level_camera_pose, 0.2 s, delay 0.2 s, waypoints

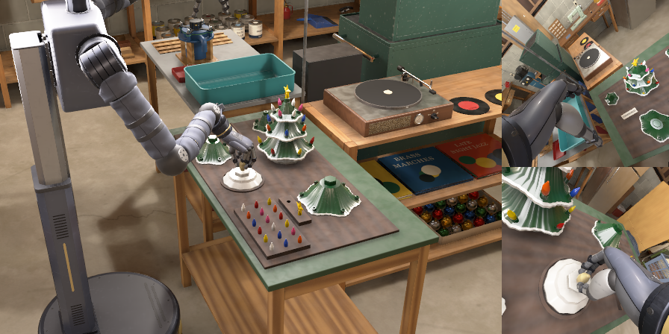R -35 1160 1942, 0 100 1, 99 0 -14, 14, tips 14 30 124, 24 59 126, 6 60 125, -10 43 56, -22 42 50. L -147 729 2264, 0 100 0, -94 0 -35, 96, tips 15 12 123, 21 -106 124, 4 -106 125, -13 -107 122, -28 -104 102. Base. Camera 2037, 0 52 86, 100 1 0
R491790736500600501599500486014t500500500i500500500m500500500r500500500l500500500 L463682816500600500406500465096t500500500i500500500m500500500r500500500l500500500 B500500500

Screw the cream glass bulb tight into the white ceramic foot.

R491790736500600500583500444000t501510497i499494498m500496499r500499500l501499502 L464682816
